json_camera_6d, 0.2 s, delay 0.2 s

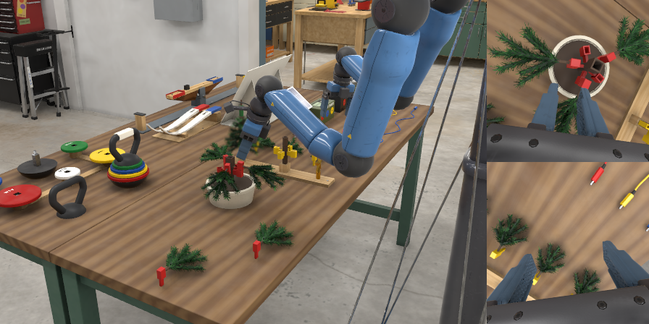R 355 -188 1988, -10 89 45, 96 -3 27, 94. L 0 -31 1538, -31 76 57, 24 -52 82, 29. Base. Camera 763, -1 -92 -39
{"right": {"position": [0.355, -0.188, 1.988], "rotation": [-0.256, -0.456, 0.852, 0.961, -0.027, 0.274], "gripper": 0.094}, "left": {"position": [0.000, -0.031, 1.538], "rotation": [-0.919, -0.393, 0.023, 0.243, -0.521, 0.818], "gripper": 0.029}, "base": [0.000, 0.000, 0.000]}

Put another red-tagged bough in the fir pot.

{"right": {"position": [0.355, -0.188, 1.987], "rotation": [-0.256, -0.458, 0.851, 0.961, -0.028, 0.274], "gripper": 0.094}, "left": {"position": [0.022, 0.029, 1.442], "rotation": [-0.949, -0.027, -0.314, -0.221, -0.654, 0.724], "gripper": 0.040}, "base": [0.000, 0.000, 0.000]}
